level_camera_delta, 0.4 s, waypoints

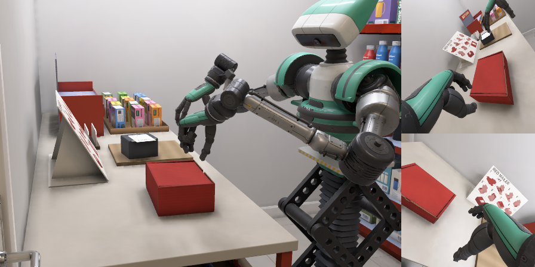R -10 301 1543, 0 100 1, -96 0 -27, 96, tips 15 -12 123, 21 106 124, 4 106 125, -13 107 122, -28 104 102. L -9 307 1170, -15 98 15, 69 21 -69, 36, tips 15 -21 125, 23 -72 125, 6 -72 125, -10 -41 66, -22 -40 59. Base. Camera 1379, 0 22 98, 100 -1 0

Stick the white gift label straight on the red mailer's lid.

R499501506499500500500t500501500i500500500m500500500r500500500l500501500 L499498506499500501501t499500500i500500500l500500500 B485431521
